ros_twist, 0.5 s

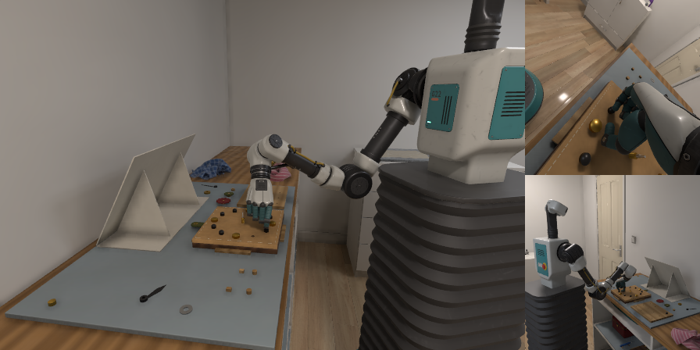R 479 -144 51, 1 1 -100, 18 98 1, 14, tips 18 27 107, 17 68 111, 6 43 74, -10 40 66, -22 40 59. Base. Camera 635 620 434, -18 -94 -28, -98 19 0

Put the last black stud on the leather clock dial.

twist: {linear: {x: -0.010, y: -0.154, z: 0.038}, angular: {x: 0.01, y: 0.00, z: -0.34}}
gripper: {position: 0.014}
thumb: {thumb_x: 0.000, thumb_y: 0.000, thumb_z: 0.000}
index: {index_x: 0.002, index_y: -0.007, index_z: -0.012}
middle: {middle_x: 0.000, middle_y: 0.000, middle_z: 0.000}
ring: {ring_x: 0.000, ring_y: 0.000, ring_z: 0.000}
little: {little_x: 0.000, little_y: 0.000, little_z: 0.000}
cmd_vel: {linear: {x: 0.000, y: 0.000}, angular: {z: 0.000}}
